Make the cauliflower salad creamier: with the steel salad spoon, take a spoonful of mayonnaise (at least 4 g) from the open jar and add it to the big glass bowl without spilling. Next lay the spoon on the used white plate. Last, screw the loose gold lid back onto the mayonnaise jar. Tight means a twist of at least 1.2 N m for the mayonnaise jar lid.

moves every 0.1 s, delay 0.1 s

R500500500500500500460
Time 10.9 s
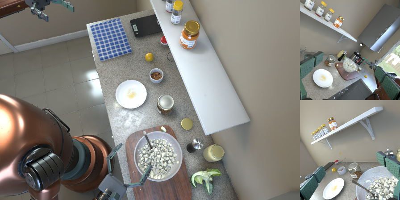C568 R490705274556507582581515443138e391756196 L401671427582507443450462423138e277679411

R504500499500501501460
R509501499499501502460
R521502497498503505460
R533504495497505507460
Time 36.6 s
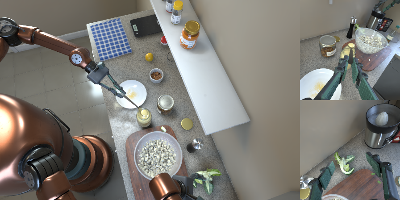C568 R557716238564577490485500401092e464699182 L466729352571552452443501418012e337682409

L513489459503501503500
L515488454503500504500
L516487450503501504500
L516488449503500504500
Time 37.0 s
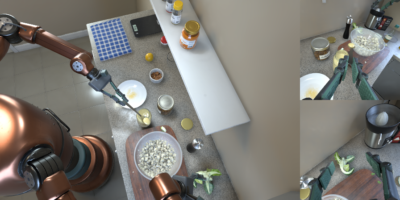C568 R557716238564577490485500401092e464699182 L471725339568556453443501418012e347671404

L516490450503500504500
L516492449503500504500
L517495450503500505500
L517497449503500505500
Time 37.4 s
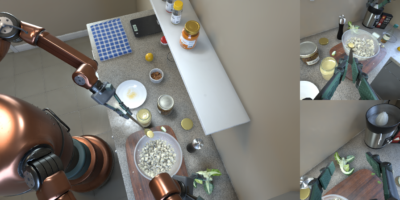C568 R557716238564577490485500401092e464699182 L477722320565561455443501418012e361656392

L517500449504500504500
L516500449503499504500
L515500454503499503500
L513500460502499503500
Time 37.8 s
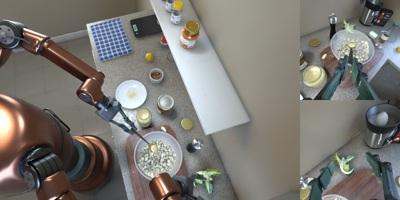C568 R557716238564577490485500401092e464699182 L483722302561567458442501418012e374647374

L509501471502500502500
L506500480500499502500
L502500491495493504500
L501499497488486508500
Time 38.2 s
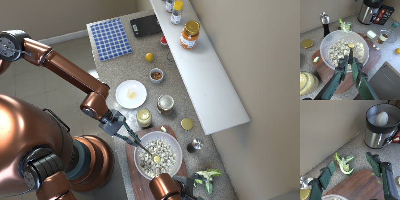C568 R557716238564577490485500401092e464699182 L487722290558571460443501418012e381643361

L499499500479475513500
L499499500472467518500
L499499500469462520500
L499500500468461521500
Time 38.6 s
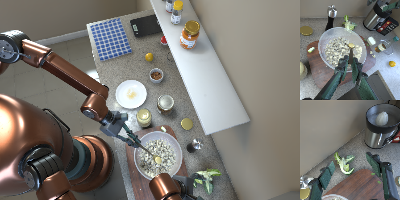C568 R557716238564577490485500401092e464699182 L488722289559571460468475409012e381641359

L499499500468461521500
L499499501467461521500
L499499501467461522500
L500499501467461521500
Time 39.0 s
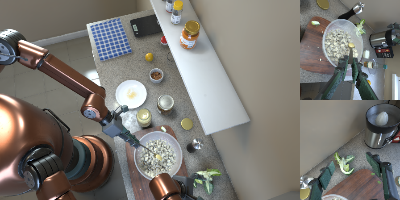C568 R557716238564577490485500401092e464699182 L488722288559571460523439425012e380637355

L500500500467461521500
L499500500468462521500
L499500500473467518500
L499500500480475513500
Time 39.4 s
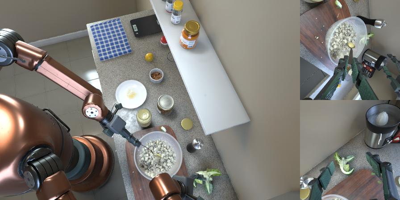C568 R557716238564577490485500401092e464699182 L488722289559570460568430476012e380634353

L499506500489486507500
L499513500495494503500
L499520501
L500523501
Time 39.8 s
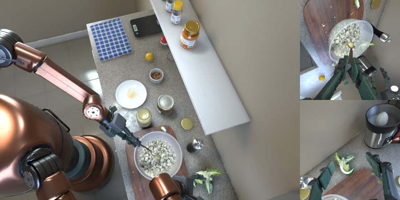C568 R557716238564577491485500401092e464699182 L488724288559571461578438505012e380634352

L499522500
L499520499
L499512500
L499504501
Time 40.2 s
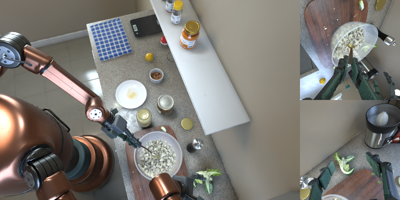C568 R557716238564577491486500401092e464699182 L488732288559570460578438506012e383641355

L499489500
L499477500
L500469500
L499470500
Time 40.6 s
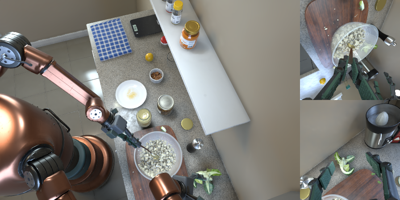C568 R557716238564577490485500401092e464699182 L488730289559570460578438505012e382639354

L499480500
hold
hold
L500499500
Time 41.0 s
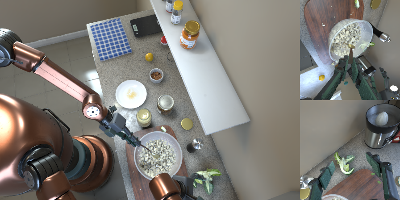C568 R557716238564577490485500401092e464699182 L488722289559571461578438505012e380633351

hold
hold
hold
hold
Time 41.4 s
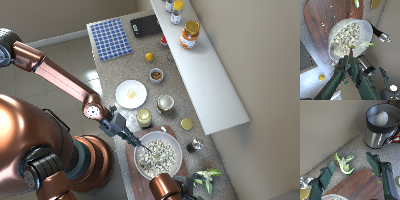C568 R557716238564577490485500401092e464699182 L488722288559571460578438505012e380633352

hold
hold
hold
hold
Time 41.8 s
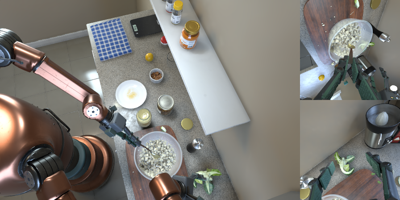C568 R557716238564577490485500401092e464699182 L488722288559571460578438505012e380633352

hold
hold
hold
hold
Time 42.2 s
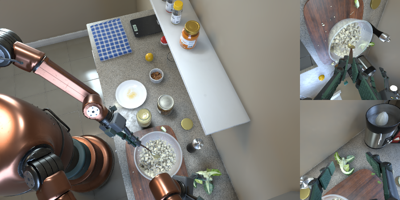C568 R557716238564577490485500401092e464699182 L488722288559571460578438505012e380633352

hold
hold
hold
hold
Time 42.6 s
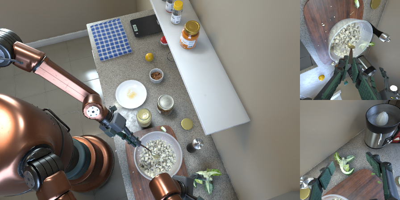C568 R557716238564577490485500401092e464699182 L488722288559571460578438505012e380633352

hold
hold
hold
hold
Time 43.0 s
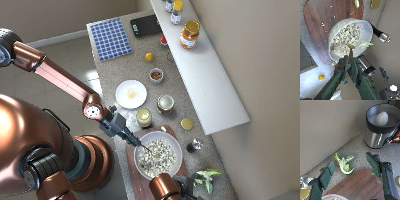C568 R557716238564577490485500401092e464699182 L488722288559571460578438505012e380633352

hold
hold
hold
hold
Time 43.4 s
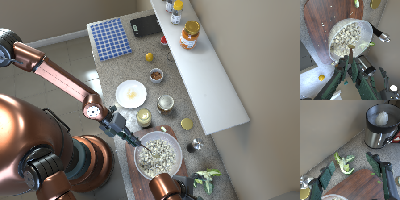C568 R557716238564577490485500401092e464699182 L488722288559571460578438505012e380633352

hold
hold
hold
hold
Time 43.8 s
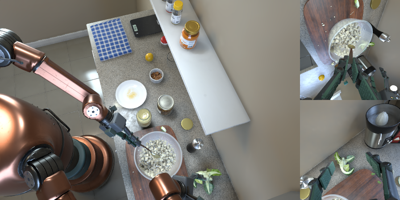C568 R557716238564577490485500401092e464699182 L488722288559571460578438505012e380633352

hold
hold
hold
hold
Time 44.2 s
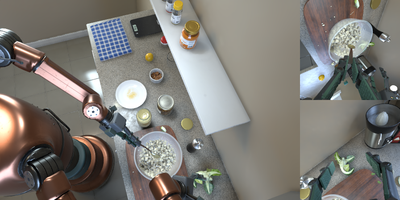C568 R557716238564577490485500401092e464699182 L488722288559571460578438505012e380633352

hold
hold
hold
hold
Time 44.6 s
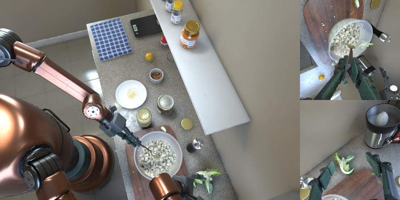C568 R557716238564577490485500401092e464699182 L488722288559571460578438505012e380633352

hold
hold
hold
hold
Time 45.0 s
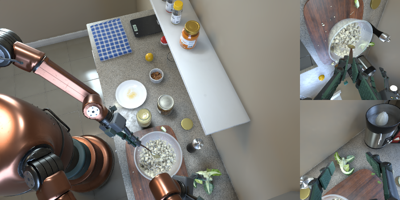C568 R557716238564577490485500401092e464699182 L488722288559571460578438505012e380633352

hold
hold
hold
hold
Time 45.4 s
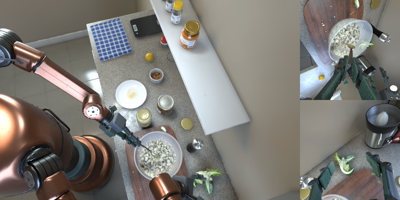C568 R557716238564577490485500401092e464699182 L488722288559571460578438505012e380633352

hold
hold
hold
hold
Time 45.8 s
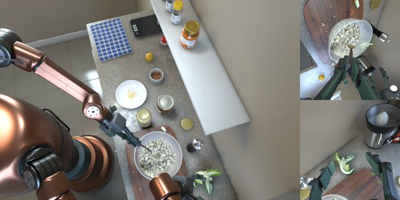C568 R557716238564577490485500401092e464699182 L488722288559571460578438505012e380633352

hold
hold
hold
hold
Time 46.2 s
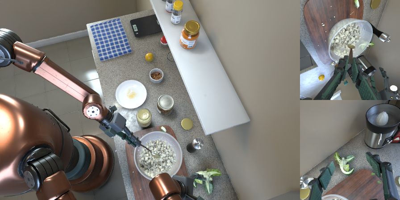C568 R557716238564577490485500401092e464699182 L488722288559571460578438505012e380633352

hold
hold
hold
hold
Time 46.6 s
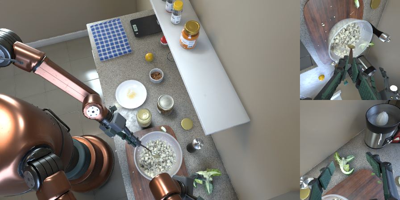C568 R557716238564577490485500401092e464699182 L488722288559571460578438505012e380633352

hold
hold
hold
hold
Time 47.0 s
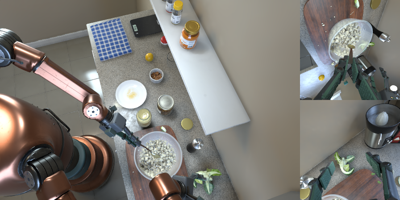C568 R557716238564577490485500401092e464699182 L488722288559571460578438505012e380633352

hold
hold
hold
hold
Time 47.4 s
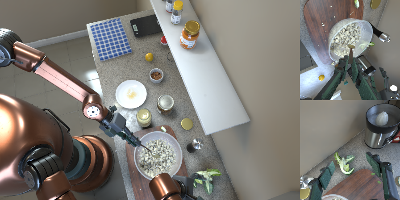C568 R557716238564577490485500401092e464699182 L488722288559571460578438505012e380633352

hold
hold
hold
hold
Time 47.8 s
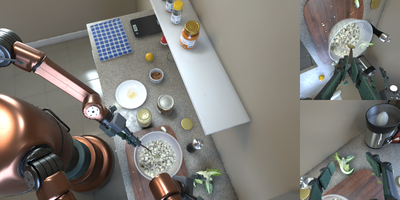C568 R557716238564577490485500401092e464699182 L488722288559571460578438505012e380633352

hold
hold
hold
hold
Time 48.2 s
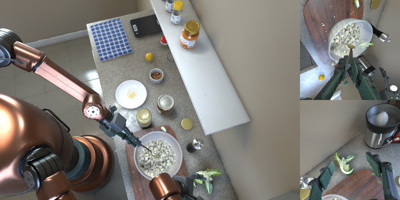C568 R557716238564577490485500401092e464699182 L488722288559571460578438505012e380633352

hold
hold
hold
hold
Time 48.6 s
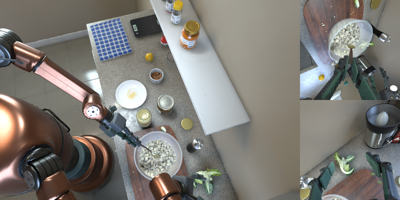C568 R557716238564577490485500401092e464699182 L488722288559571460578438505012e380633352

hold
hold
hold
hold
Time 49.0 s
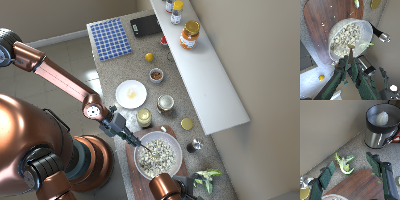C568 R557716238564577490485500401092e464699182 L488722288559571460578438505012e380633352

hold
hold
hold
hold
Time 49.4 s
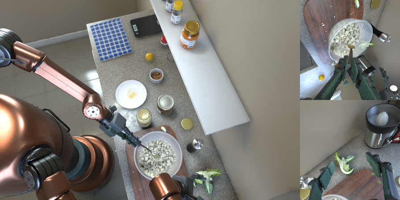C568 R557716238564577490485500401092e464699182 L488722288559571460578438505012e380633352

hold
hold
hold
hold
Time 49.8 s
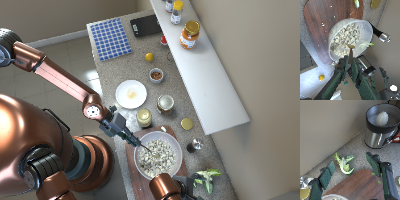C568 R557716238564577490485500401092e464699182 L488722288559571460578438505012e380633352

hold
hold
hold
hold
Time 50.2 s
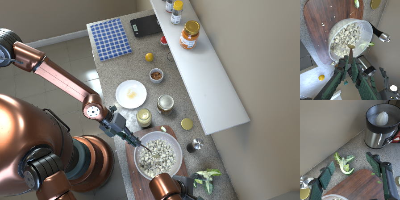C568 R557716238564577490485500401092e464699182 L488722288559571460578438505012e380633352

hold
hold
hold
hold
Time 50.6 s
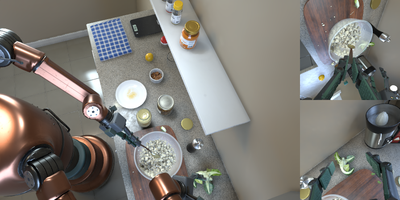C568 R557716238564577490485500401092e464699182 L488722288559571460578438505012e380633352

hold
hold
hold
hold
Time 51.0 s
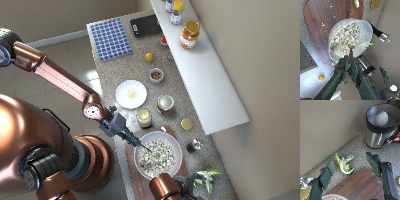C568 R557716238564577490485500401092e464699182 L488722288559571460578438505012e380633352

hold
hold
hold
hold
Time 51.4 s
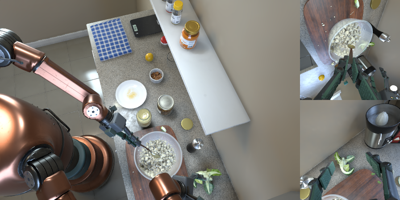C568 R557716238564577490485500401092e464699182 L488722288559571460578438505012e380633352

hold
hold
hold
hold
